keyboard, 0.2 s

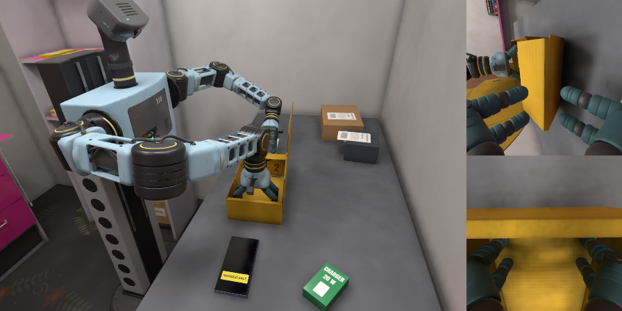R 32 546 642, 0 100 0, -97 0 23, 92, tips 19 -54 131, 19 54 131, -19 54 131, -19 -54 131. L 89 494 871, -21 42 -88, 10 91 41, 35, tips 19 26 110, 19 -25 110, -19 -26 110, -19 26 110. Base. Camera 1342, -4 50 87, 100 7 0

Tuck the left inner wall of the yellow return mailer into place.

L> a4 f5 s16 i3 l1
